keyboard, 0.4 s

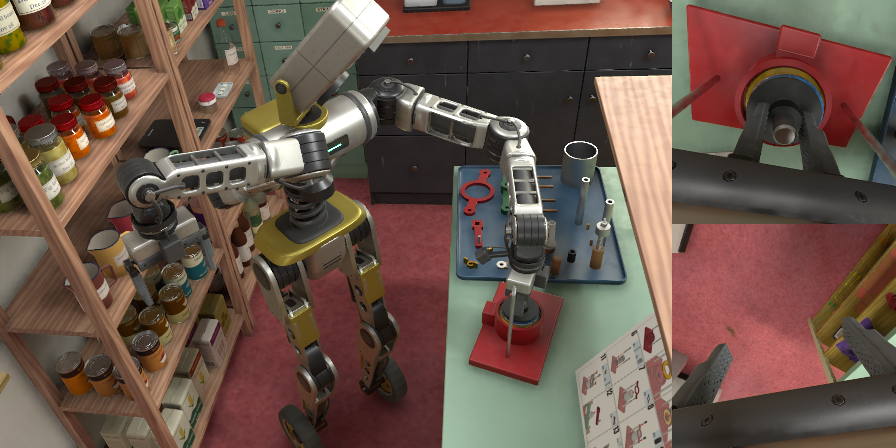R -356 760 766, 0 100 0, 80 0 60, 110. L 271 1054 910, 0 100 1, 45 -1 89, 31. Base. Camera 2031, -7 65 75, 99 11 0

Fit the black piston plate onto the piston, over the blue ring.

L> z16
